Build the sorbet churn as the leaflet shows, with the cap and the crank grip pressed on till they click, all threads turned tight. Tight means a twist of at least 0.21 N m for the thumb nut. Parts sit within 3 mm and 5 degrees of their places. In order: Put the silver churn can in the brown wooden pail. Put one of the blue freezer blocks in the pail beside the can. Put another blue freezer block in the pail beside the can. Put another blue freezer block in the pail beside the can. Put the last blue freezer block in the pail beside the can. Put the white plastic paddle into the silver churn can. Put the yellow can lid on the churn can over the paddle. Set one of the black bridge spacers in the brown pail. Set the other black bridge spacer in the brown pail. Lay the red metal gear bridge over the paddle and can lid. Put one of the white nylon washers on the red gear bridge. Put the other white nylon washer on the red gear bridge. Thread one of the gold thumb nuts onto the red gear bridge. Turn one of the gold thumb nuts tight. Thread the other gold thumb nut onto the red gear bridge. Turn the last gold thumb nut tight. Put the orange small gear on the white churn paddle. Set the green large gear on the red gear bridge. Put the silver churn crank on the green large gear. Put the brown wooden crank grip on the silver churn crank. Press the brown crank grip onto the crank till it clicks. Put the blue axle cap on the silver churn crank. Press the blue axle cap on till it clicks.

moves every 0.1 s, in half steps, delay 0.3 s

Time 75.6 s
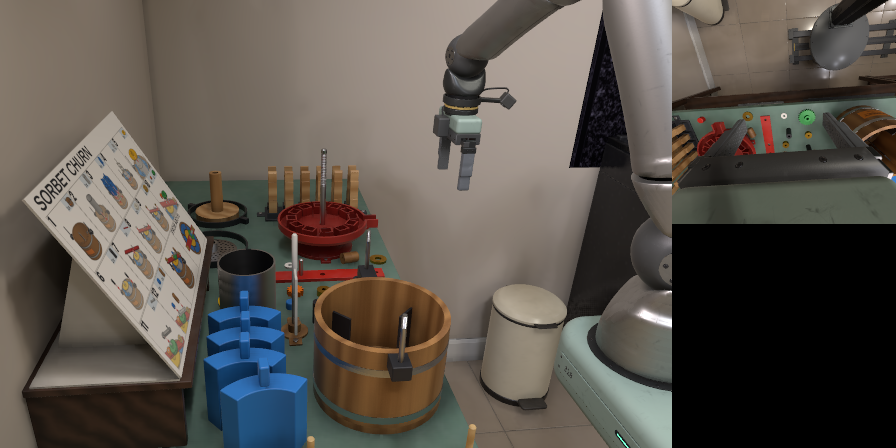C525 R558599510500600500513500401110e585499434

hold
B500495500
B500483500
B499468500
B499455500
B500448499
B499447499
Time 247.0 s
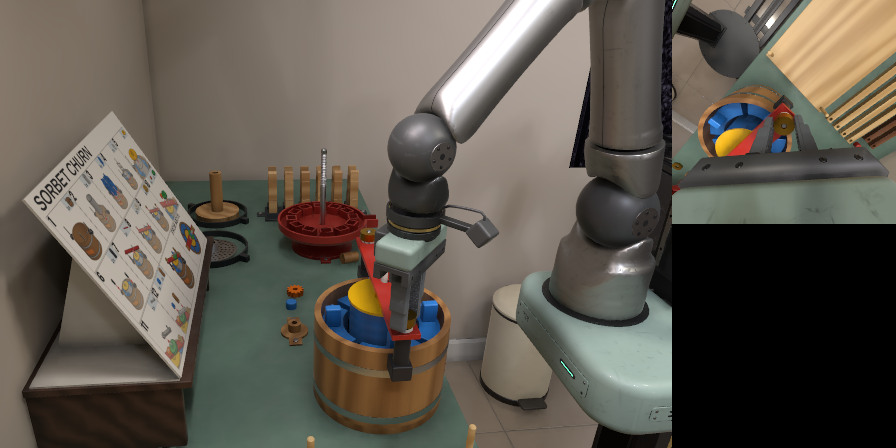C525 R523610402500600500437500422029e585496437

R499500501500616500500
R499500501500618500500
R500500500500610500500
R500500500500568500500
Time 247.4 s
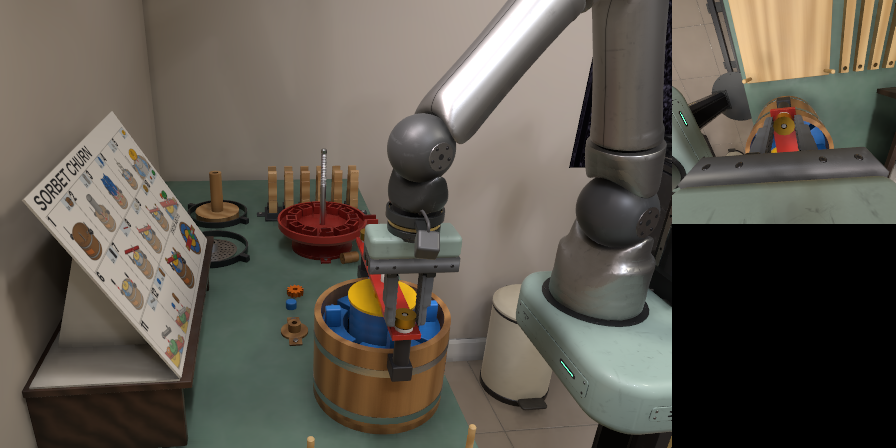C525 R522610402500600500400500501029e585496436

hold
hold
hold
R500500500500450500510
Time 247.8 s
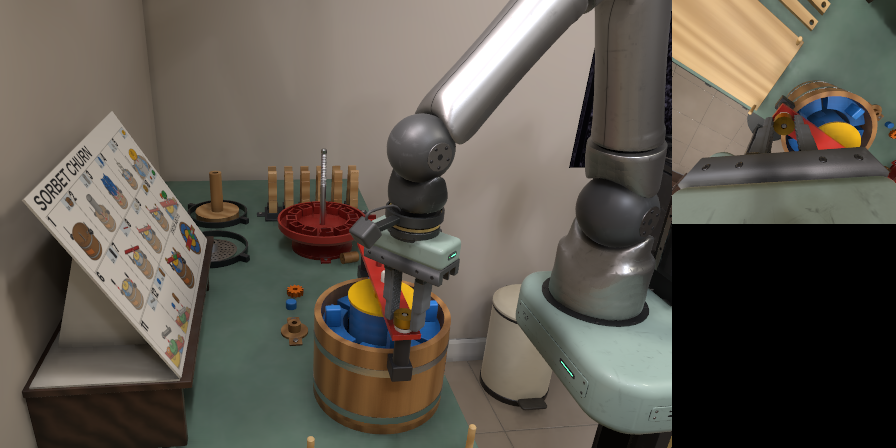C525 R522610402500600500427500568029e586496435

R500500500500400500509
R499500501500386500500
R500500500500384500500
R500500500500382500500
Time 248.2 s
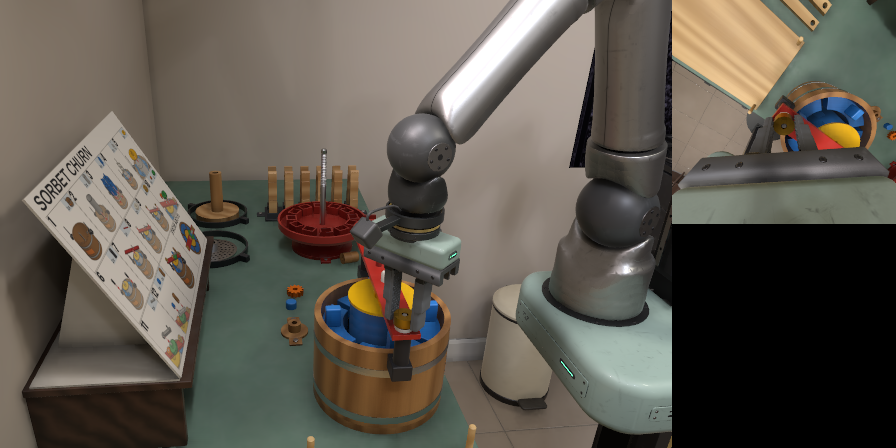C525 R522610402500600500418500557038e586496435

R501500501500382500500
R500500500500384500500
R500500500500384500500
R500500500500384500500
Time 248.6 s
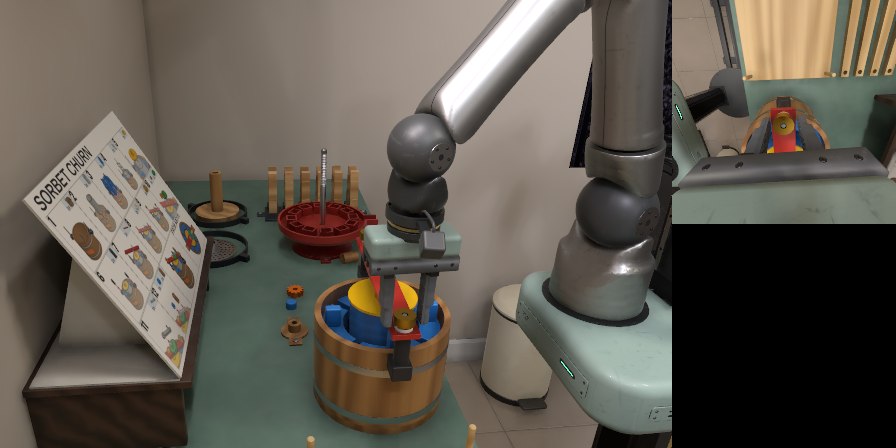C525 R522610402500600500404500472038e585496436

R500500500500384500500
R500500500500384500500
R500500500500384500500
R500500500500382500500
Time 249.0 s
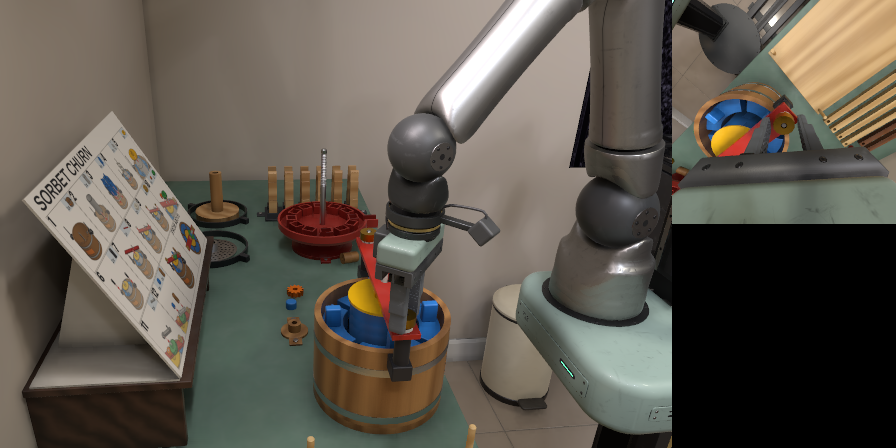C525 R522610403500600500462500408038e585496438

R500500500500382500500
R500500500500384500500
R500500500501384501500
R500500500501384501500
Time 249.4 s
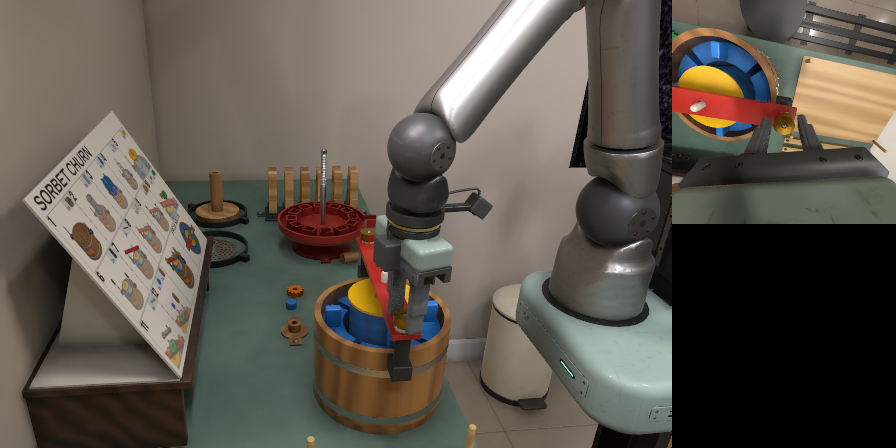C525 R522610403500600500549500413038e584496439

R500500500500384500500
R500500500500384500500
R500500500500384500500
R500500500500382500500
